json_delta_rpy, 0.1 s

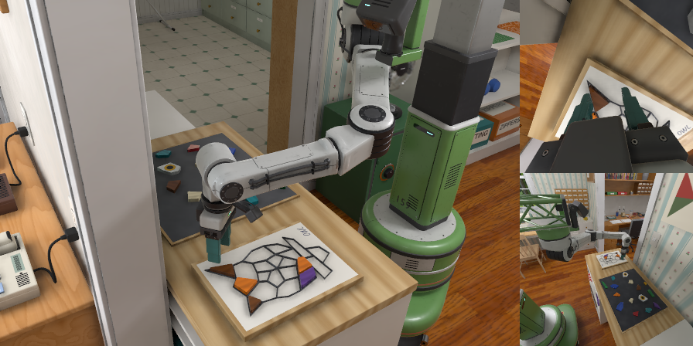R 877 183 67, 0 0 -100, -76 -65 0, 51. Base. Camera 1259 920 818, -46 -70 -55, -84 54 3

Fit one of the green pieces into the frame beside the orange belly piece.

{"arm": {"position": {"x": 1.5, "y": -27.2, "z": 0.8}, "rotation": {"roll": 0.0, "pitch": -0.1, "yaw": 1.8}, "grip": 0.84}}
